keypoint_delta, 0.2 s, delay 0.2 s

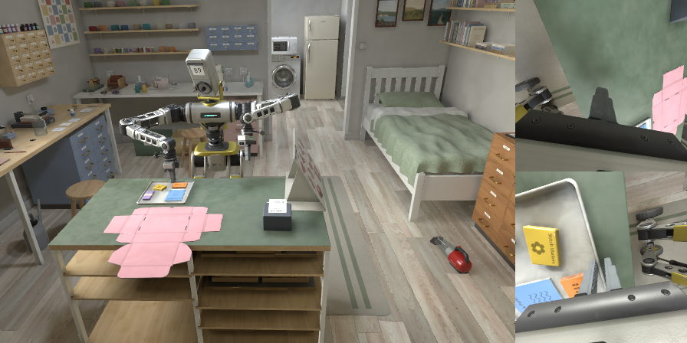R -485 867 1771, 0 100 0, 5 0 100, 14. L -72 746 1760, 1 93 -37, -49 -32 -81, 0. Base. Camera 1704, -1 42 91, 100 3 0

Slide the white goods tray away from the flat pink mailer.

R500504498501500513499500485 L500500500 B500500500
